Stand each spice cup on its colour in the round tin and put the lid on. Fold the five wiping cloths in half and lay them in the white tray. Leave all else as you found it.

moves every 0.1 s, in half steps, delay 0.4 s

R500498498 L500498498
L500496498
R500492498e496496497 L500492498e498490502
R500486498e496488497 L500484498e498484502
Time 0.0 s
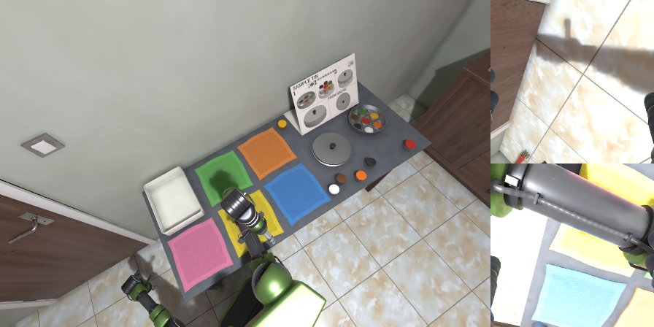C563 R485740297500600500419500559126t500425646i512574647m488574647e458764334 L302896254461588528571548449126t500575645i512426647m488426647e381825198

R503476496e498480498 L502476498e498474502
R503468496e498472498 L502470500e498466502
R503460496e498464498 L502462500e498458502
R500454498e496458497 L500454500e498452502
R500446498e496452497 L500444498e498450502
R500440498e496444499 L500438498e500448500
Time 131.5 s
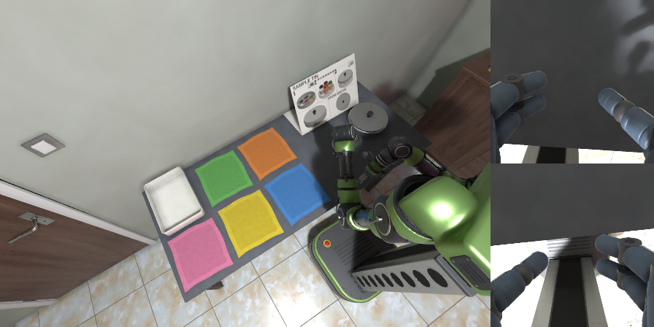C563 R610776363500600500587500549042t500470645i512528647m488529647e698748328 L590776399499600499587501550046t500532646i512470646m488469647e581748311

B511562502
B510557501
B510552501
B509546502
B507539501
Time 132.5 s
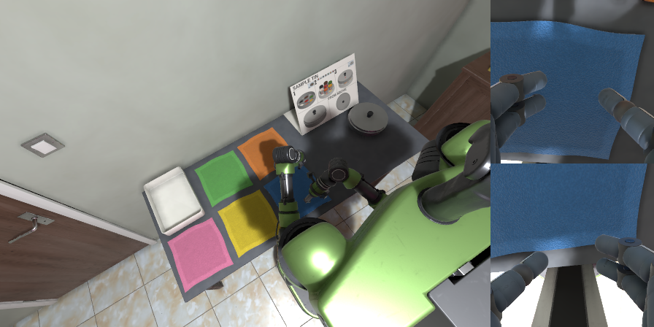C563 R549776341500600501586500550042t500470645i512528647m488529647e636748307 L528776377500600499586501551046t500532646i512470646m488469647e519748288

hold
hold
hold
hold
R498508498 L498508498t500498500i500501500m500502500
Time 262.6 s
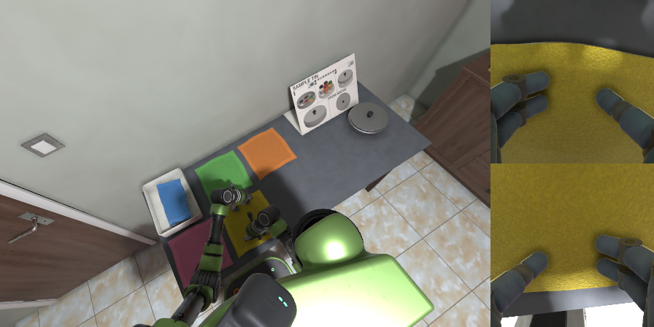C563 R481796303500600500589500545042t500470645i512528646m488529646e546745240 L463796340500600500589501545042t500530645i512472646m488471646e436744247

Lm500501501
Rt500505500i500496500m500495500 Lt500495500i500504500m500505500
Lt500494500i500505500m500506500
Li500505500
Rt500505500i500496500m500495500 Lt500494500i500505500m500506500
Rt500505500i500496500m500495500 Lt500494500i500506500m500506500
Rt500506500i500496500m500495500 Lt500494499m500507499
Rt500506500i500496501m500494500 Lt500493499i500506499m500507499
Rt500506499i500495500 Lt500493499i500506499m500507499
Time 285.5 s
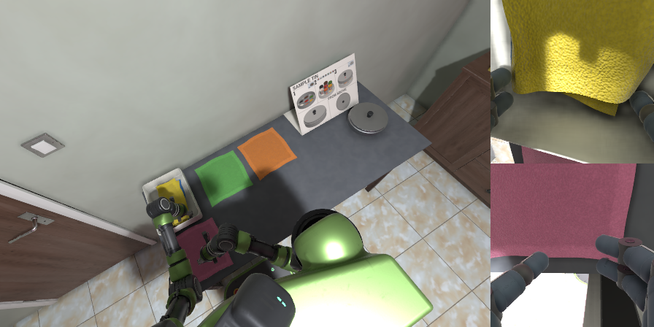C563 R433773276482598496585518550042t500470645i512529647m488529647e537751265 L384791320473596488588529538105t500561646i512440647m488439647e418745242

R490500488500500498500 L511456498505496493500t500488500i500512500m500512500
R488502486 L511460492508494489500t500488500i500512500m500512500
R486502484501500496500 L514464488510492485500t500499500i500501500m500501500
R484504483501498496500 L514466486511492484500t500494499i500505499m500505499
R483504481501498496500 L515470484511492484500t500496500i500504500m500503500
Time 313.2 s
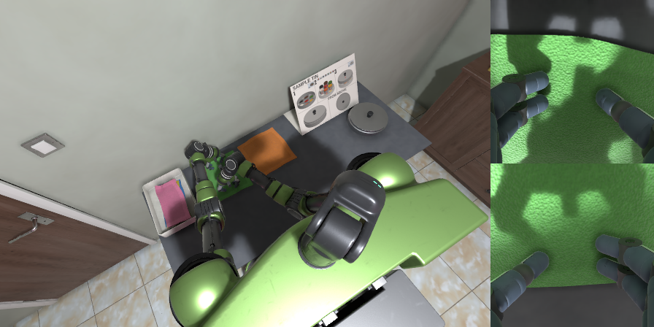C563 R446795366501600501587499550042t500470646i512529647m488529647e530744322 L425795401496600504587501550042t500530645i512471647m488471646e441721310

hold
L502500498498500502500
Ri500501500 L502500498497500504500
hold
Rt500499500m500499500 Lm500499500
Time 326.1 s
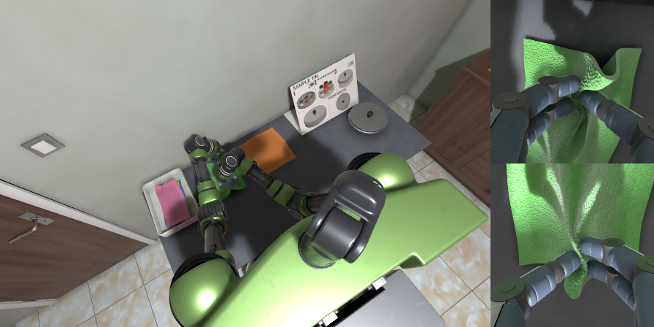C563 R445780365496600504586501551001t500499643i512515646m488518645e531744322 L428780402494600507586502551001t500516644i512499645m488496646e444725307

R488438488505498507500 L486438488508498501500
R486436486505498507500 L482436485508498499500
R482436485505498509500 L481436483508498499500
R482436483505498509500 L479436482508498499500
R482438483505498509500 L479436482508498501500
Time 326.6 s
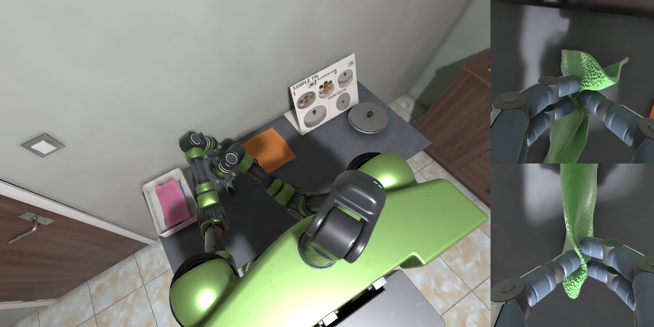C563 R444769364492599507586504551001t500499643i512515646m488518645e531744322 L426769401494599511586500551001t500516644i512499645m488496646e444727305

R484440485505498507500 L478438484508498501500
R486448488505500507500 L484448487506498499500
R489460490 L487462490504498499500
R495478493 L493478493
R499490496500500502500
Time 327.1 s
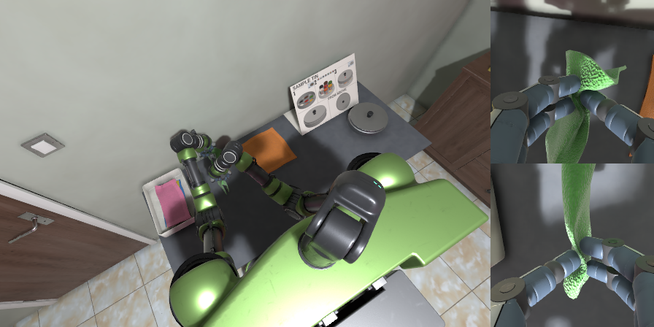C563 R440755361485598510585507553001t500499643i512515646m488518645e527743322 L422755398493598518585496552001t500516644i512499645m488496646e442728302

hold
hold
hold
R502498498
hold
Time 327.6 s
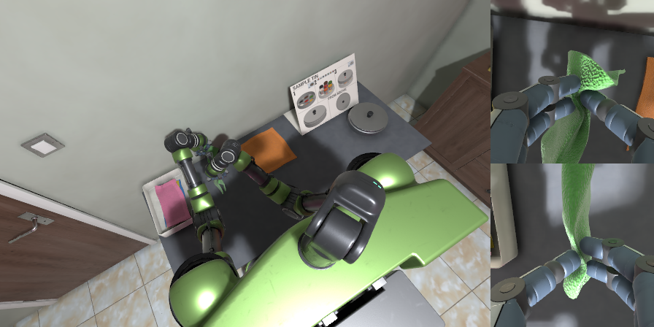C563 R438749360483598512585508553001t500499643i512515646m488518645e525742323 L419749396494598520585495553001t500516644i512499645m488496646e440728302

R504498499
hold
hold
hold
hold
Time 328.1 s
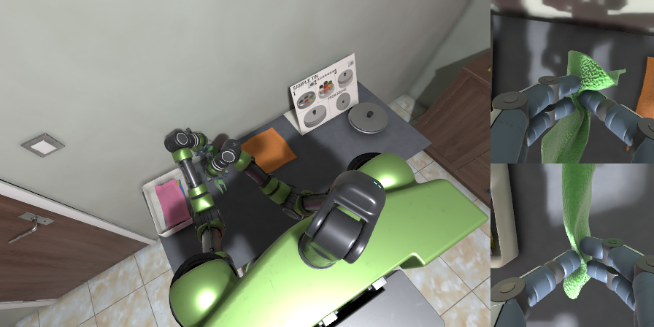C563 R438749360483598512584509553001t500499643i512515646m488518645e525742323 L419749396494598520585495553001t500516644i512499645m488496646e440728302

hold
hold
hold
hold
hold
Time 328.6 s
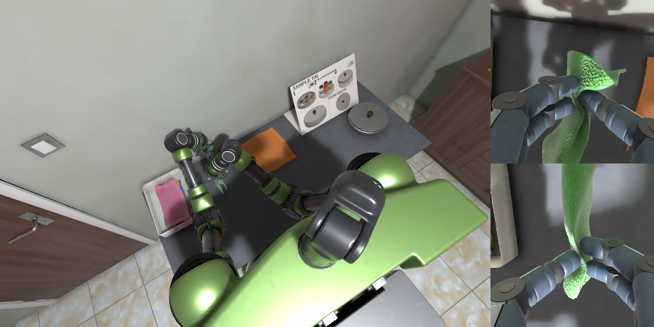C563 R438749360483598512585509553001t500499643i512515646m488518645e525742323 L419749396494598520585495553001t500516644i512499645m488496646e440728302

hold
hold
hold
B500502500
B498510500
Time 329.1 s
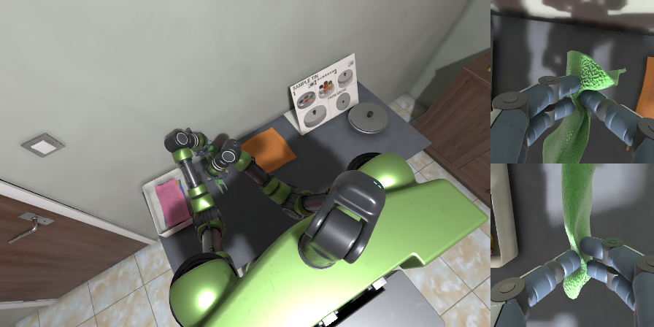C563 R438749360483598512585509553001t500499643i512515646m488518645e525742323 L419749396494598520585495553001t500516644i512499645m488496646e440728302

R500498498 B494523500
L497496495502500500500 B491537499
B489548499
B487554500
L497500495 B486556500
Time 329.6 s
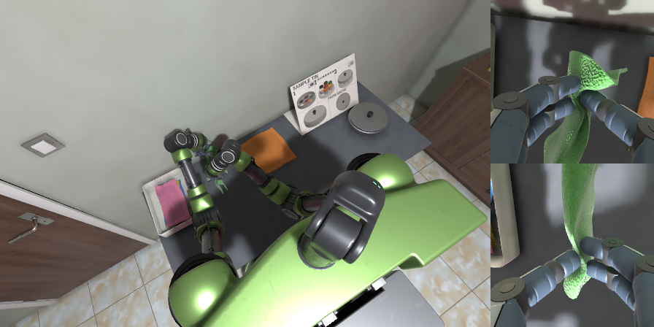C563 R437749359482598511584509553001t500499643i512515646m488518645e524742322 L418749395493598520585495553001t500516644i512499645m488496646e439728301

B487554499
B488548499
B491538500
B494525500
B497511500
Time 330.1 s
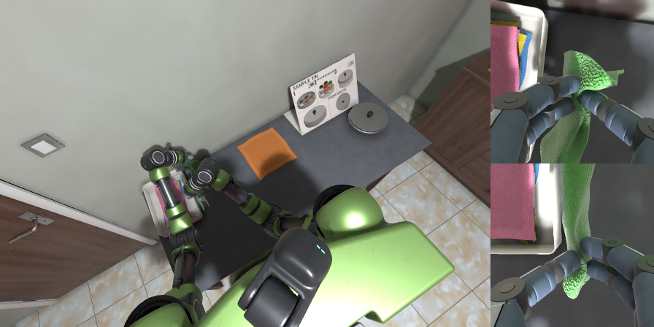C563 R416749338483598512585509553001t500499643i512515646m488518645e505742304 L397749374493598521585495553001t500516644i512499645m488496646e420728282

hold
hold
hold
hold
hold
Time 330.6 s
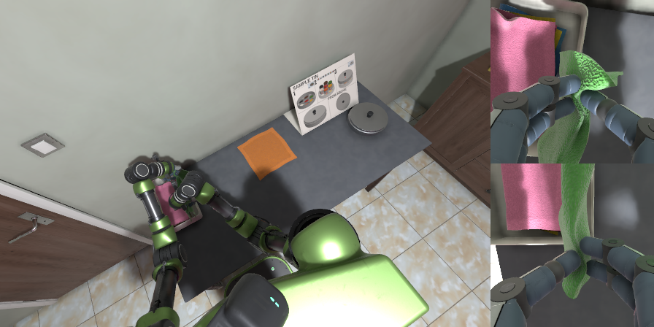C563 R405749328483598512585508552001t500499643i512515646m488518645e492742291 L386749364494598521585494553001t500516644i512499645m488496646e407728270

hold
hold
hold
hold
L502498498
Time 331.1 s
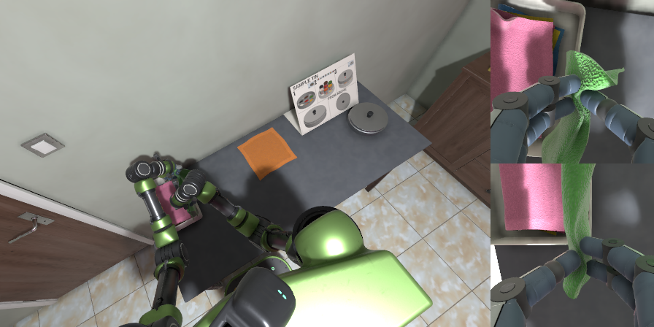C563 R405749328483598512585509553001t500499643i512515646m488518645e492742291 L386749364493598521585495553001t500516644i512499645m488496646e407728270

hold
hold
hold
hold
hold
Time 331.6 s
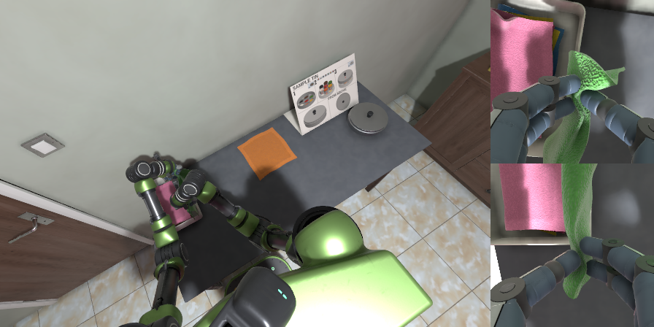C563 R406749328483598512585509552001t500499643i512515646m488518645e492742291 L387749364493598520585495553001t500516644i512499645m488496646e407728270

hold
hold
hold
hold
hold
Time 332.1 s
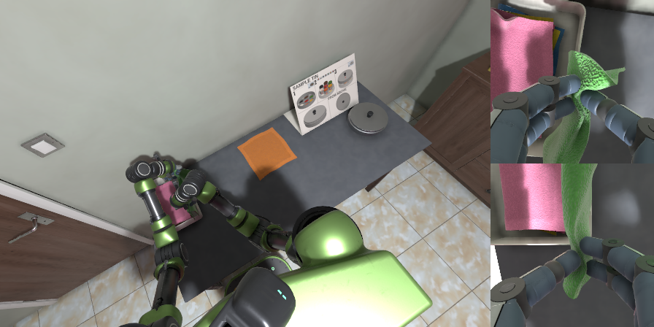C563 R406749328483598512585509552001t500499643i512515646m488518645e492742291 L387749364493598520585495553001t500516644i512499645m488496646e407728270

hold
hold
hold
hold
hold
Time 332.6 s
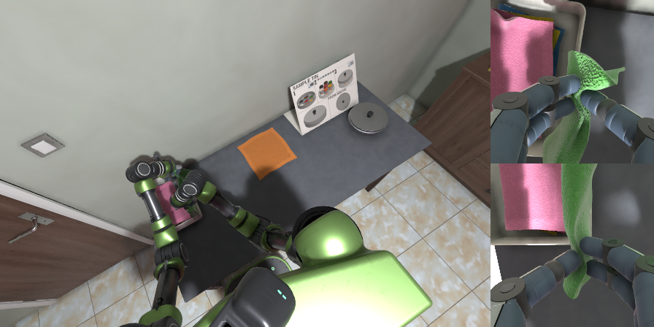C563 R406749328483598512585509552001t500499643i512515646m488518645e492742291 L387749364493598520585495553001t500516644i512499645m488496646e407728270

hold
R498498500 L498498502500496500500
R495498503 L495498505500492498500
R492498509 L492496509501486496500
R490496511 L490496513503482496500
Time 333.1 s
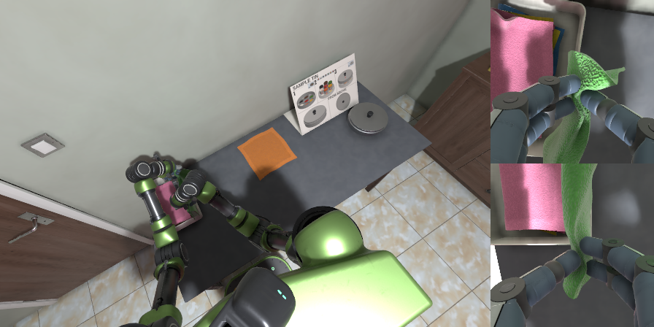C563 R406749328483598512585509552001t500499643i512515646m488518645e492742291 L387749364493598520585495553001t500516644i512499645m488496646e407728270

R488496512500500502500 L488496514503480496500
R486496512 L488496514503480494500
R486498512502500502500 L488496514503480494500
R486496512 L486496514503478494500
R486496512502500502500 L486496514503478496500
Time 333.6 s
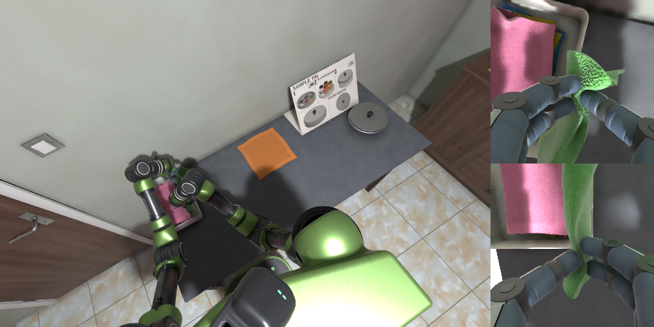C563 R404749330482598512585509552001t500499643i512515646m488518645e490741292 L385749367493598520579493561001t500515644i512499645m488496646e407727271

R488496512 L486496514503478496500
R488498512 L488496514503480496500
R488496512500500502500 L488496514503480494500
R488496510 L490496513503482496500
R493496507 L492496509503486496500
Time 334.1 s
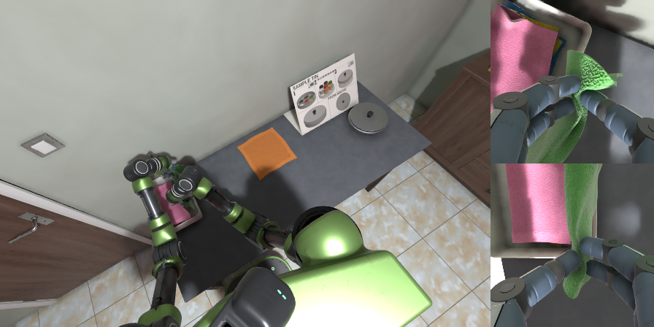C563 R400748334481597512585510552001t500499643i512515646m488518645e488739294 L381748370494598521568489572001t500515644i512499645m488496646e406726272

L495498505
R500498498
L500498500500498500500
hold
hold
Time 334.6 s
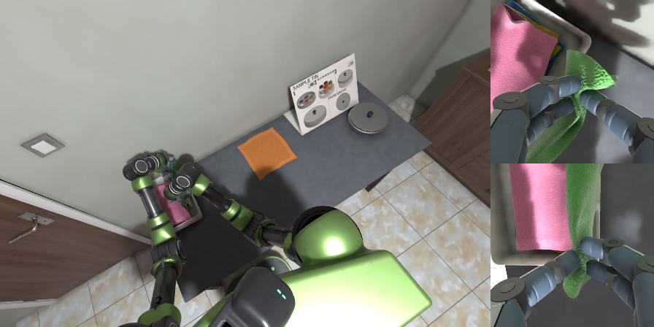C563 R398748336481597512585510552001t500499643i512515646m488518645e486738296 L379748372495598521560486579001t500515644i512499645m488496646e405726272

hold
hold
hold
hold
hold
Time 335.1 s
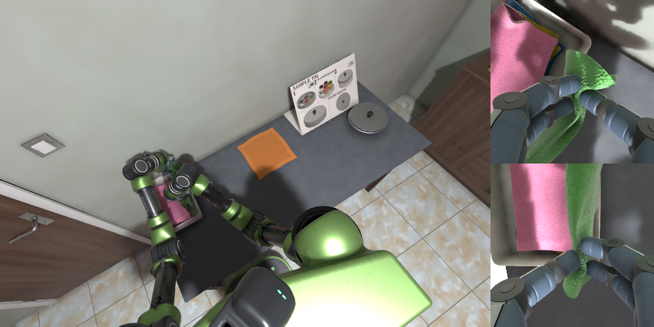C563 R398748336481597512585510552001t500499643i512515646m488518645e486737296 L379748372495598521559486580001t500515644i512499645m488496646e405725272

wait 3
R502510498498498500500 L500508500500500502500
R502522498496496497500 L498522500498500502500
R500538500493494495500 L496538501495500503500
R500550502491494494500 L494550501493500503500
R498554502491494494500 L492552501493500503500
R494550497492496497500 L490550498
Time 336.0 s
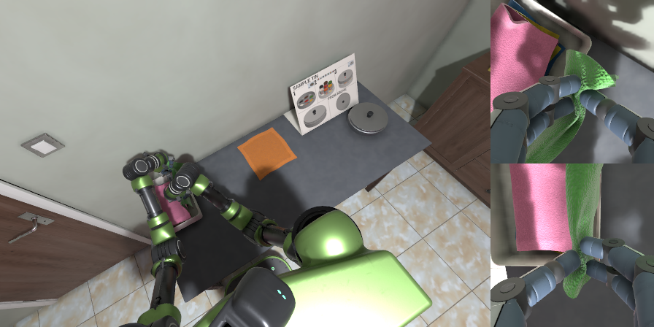C563 R398750337481598511584510553001t500499643i512515646m488518645e486737296 L379749373495598520559487580001t500515644i512499645m488496646e405725272

R489544492494498497500 L489544494
R484538485 L484538489
R477532480 L476530484500502500500
R469526477 L469524479
R465524476500502500500 L465522478
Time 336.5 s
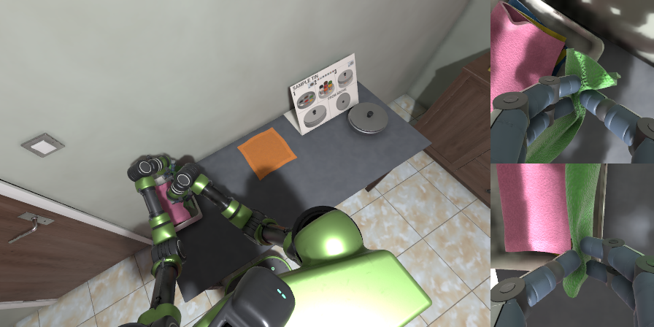C563 R396760337484599505583510555001t500499643i512515646m488518645e486737297 L377760373493598516559491580001t500515644i512499645m488496646e405726272

R464522474 L465522478
R464524474 L465524478
R466524474 L467524478
R466526474 L467526478
R468526475502502498500 L467526478500502502500
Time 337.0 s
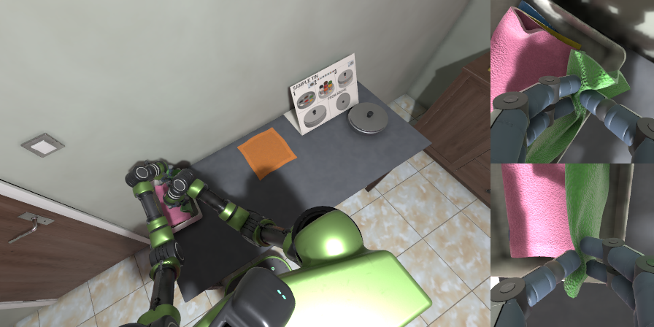C563 R390766334485599505583510555001t500499643i512515646m488518645e484736296 L371766369494598516560491580001t500515644i512499645m488496646e403727270

R468528475 L467528478
R468528475503502496500 L467528478
R469530477503500494500 L469528479
R469528477505500495500 L471528481
R473526479 L472526483502500500500
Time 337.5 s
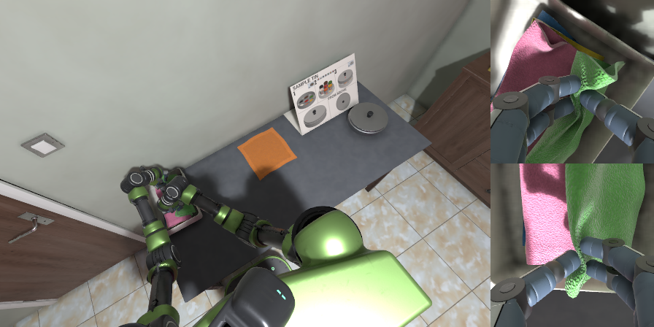C563 R383771329486599505584509554001t500499643i512515646m488518645e481735295 L363772365493598516560491579001t500515644i512499645m488496646e400727267

R475526480 L476524484
R477524482 L478522484
R481524483500502500500 L482520487500502500500
R484520483 L485520490
R488516486 L489516492
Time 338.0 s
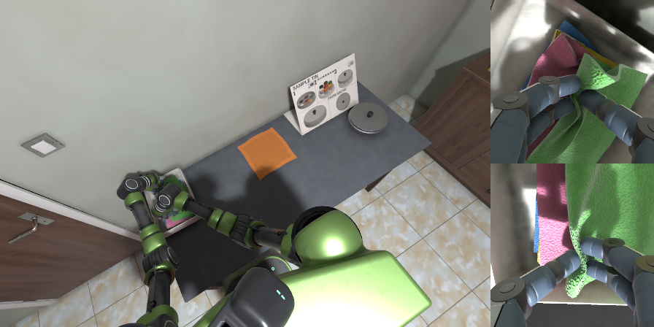C563 R376778325489599508584505554001t500499643i512515646m488518645e475732293 L357778361493598516561491579001t500515644i512499645m488496646e398728265

R493510491 L493510495
hold
hold
hold
hold
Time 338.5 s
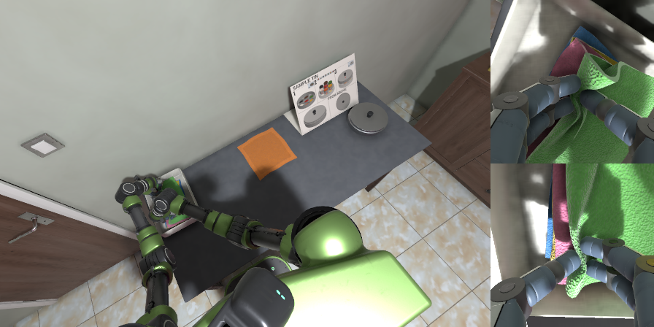C563 R371783322490599508585504553001t500499643i512515646m488518645e472729292 L352783358494598516561491578001t500515644i512499645m488496646e395727264

hold
R503500496t500513493i500486495m500490497 L502498498t500485493i500510494m500512494
R501500494498500502500t500502497i500493497m500495498 L500498498t500493497i500500498m500502497
R499498494t500486501i500502500m500501501 L498498498t500504500i500485501m500488500
R497498493t500479502i500507500m500504501 L497498495t500509501i500479501m500483500
R497498495500500502500t500479502i500508501m500505502 L495498495t500510502i500480501m500483501
R497496495t500488501 L493496493500502500500i500488501m500490501
R497496495500500502500t500496500i500502500m500501500 L493494493t500502501i500496501
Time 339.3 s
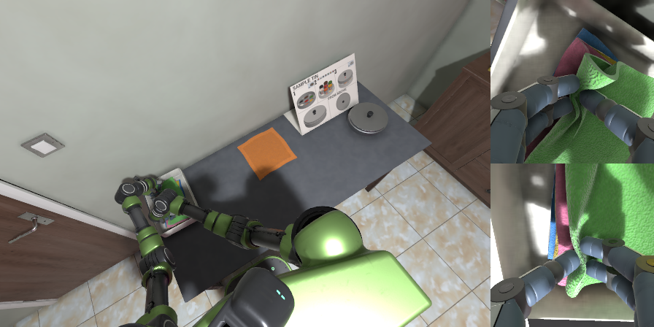C563 R370783322489599507585506553004t500495643i512515646m488518645e472729292 L352783358494598516561491578005t500515644i512495645m488491646e395727264

R495494493 L493494493
R495494493497500504500t500501500 L493494491500502500500i500501500
R493492493 L491492491500504500500m500501500
R493490493497500504500 L491488491
R493486493497498504500 L489486492500504502500
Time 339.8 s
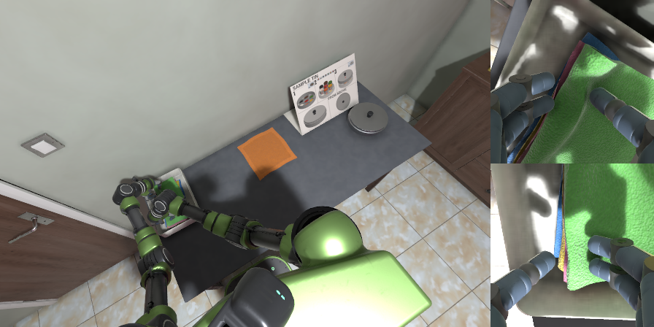C563 R369783321488599507585506553029t500476645i512522647m488522647e471729292 L350783357494598517562491578031t500524646i512476647m488477647e394727264

R495482493497498504500 L491484492500506502500
R495478493497500506500 L493480493500508502500
R499472494497500506500 L497472493502512500500
R503466494497500506500 L501464496502514500500
R509458497497500506500 L506456499502518502500
